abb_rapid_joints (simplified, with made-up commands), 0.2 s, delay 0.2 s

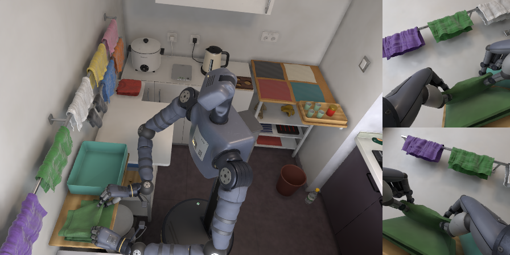R joints 40 17 -86 91 -54 -80 114, 585 1 166, 84 10 -52, 53 -21 82, 0, tips 16 34 125, 17 53 126, 7 45 63, -10 43 56, -22 42 51. L joints 22 31 -36 82 -20 18 70, 628 108 166, 55 -65 -53, -53 21 -82, 0, tips 14 -36 125, 17 -53 126, 7 -45 63, -10 -43 56, -22 -42 51. Torso joints 848. Base. Camera 527 678 1370, -32 -61 -73, -92 37 9
T_ROB_R: MoveAbsJ [40.4,17.2,-85.9,91.1,-54.0,-79.5,113.8], v10, fine, tool0;
T_ROB_R: g_MoveTo 0.0;
T_ROB_R: Set_thumb [15.8,34.3,124.8];
T_ROB_R: Set_index [16.8,52.8,126.0];
T_ROB_R: Set_middle [6.6,45.3,62.5];
T_ROB_R: Set_ring [-10.3,43.1,56.1];
T_ROB_R: Set_little [-21.6,41.6,51.2];
T_ROB_L: MoveAbsJ [21.7,31.3,-36.0,81.8,-19.8,17.9,70.4], v10, fine, tool0;
T_ROB_L: g_MoveTo 0.0;
T_ROB_L: Set_thumb [14.1,-36.2,124.9];
T_ROB_L: Set_index [16.8,-53.1,126.1];
T_ROB_L: Set_middle [6.6,-44.7,62.9];
T_ROB_L: Set_ring [-9.8,-42.9,56.2];
T_ROB_L: Set_little [-22.0,-41.9,51.1];
Set_torso [848.5];
Set_base [0.0,0.0,0.0];

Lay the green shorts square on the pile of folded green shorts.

T_ROB_R: MoveAbsJ [38.0,15.8,-88.0,90.3,-55.9,-81.9,115.0], v100, fine, tool0;
T_ROB_R: Set_thumb [18.3,64.7,111.2];
T_ROB_R: Set_index [22.1,22.4,110.3];
T_ROB_R: Set_middle [6.6,44.5,62.7];
T_ROB_R: Set_ring [-10.5,43.5,55.9];
T_ROB_R: Set_little [-21.2,41.6,51.2];
T_ROB_L: MoveAbsJ [16.7,31.8,-33.5,83.0,-19.4,20.0,68.0], v100, fine, tool0;
T_ROB_L: g_MoveTo 0.4;
T_ROB_L: Set_thumb [17.9,-67.3,110.4];
T_ROB_L: Set_index [22.4,-21.4,109.1];
T_ROB_L: Set_middle [6.6,-44.5,62.6];
T_ROB_L: Set_ring [-10.7,-42.6,55.6];
T_ROB_L: Set_little [-21.6,-41.9,51.0];
Set_torso [849.7];
